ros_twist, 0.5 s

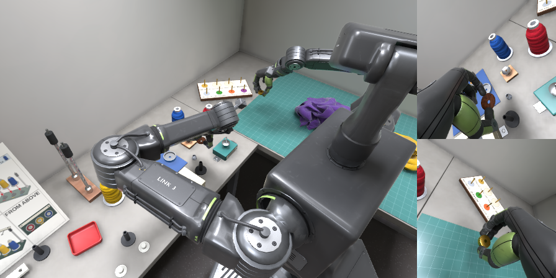R 457 -382 140, -1 0 -100, 99 -12 -1, 17, tips 14 32 124, 23 64 125, 6 65 125, -10 43 56, -22 42 51. L 422 1 137, 0 0 -100, -100 -5 0, 14, tips 18 -26 107, 17 -66 108, 6 -45 63, -10 -43 56, -22 -42 51. Base. Camera -17 401 782, 49 -49 -73, -69 -72 2

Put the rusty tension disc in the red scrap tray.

right_twist: {linear: {x: 0.000, y: -0.001, z: 0.000}, angular: {x: 0.00, y: 0.00, z: 0.00}}
right_gripper: {position: 0.002}
right_thumb: {thumb_x: 0.000, thumb_y: 0.000, thumb_z: 0.000}
right_index: {index_x: 0.000, index_y: 0.000, index_z: 0.000}
right_middle: {middle_x: 0.000, middle_y: 0.000, middle_z: 0.000}
right_ring: {ring_x: 0.000, ring_y: 0.000, ring_z: 0.000}
right_little: {little_x: 0.000, little_y: 0.000, little_z: 0.000}
left_twist: {linear: {x: 0.015, y: 0.233, z: 0.001}, angular: {x: 0.01, y: 0.00, z: 0.33}}
left_gripper: {position: 0.000}
left_thumb: {thumb_x: 0.000, thumb_y: 0.000, thumb_z: 0.000}
left_index: {index_x: 0.000, index_y: 0.000, index_z: 0.000}
left_middle: {middle_x: 0.000, middle_y: 0.000, middle_z: 0.000}
left_ring: {ring_x: 0.000, ring_y: 0.000, ring_z: 0.000}
left_little: {little_x: 0.000, little_y: 0.000, little_z: 0.000}
cmd_vel: {linear: {x: 0.000, y: 0.000}, angular: {z: 0.000}}
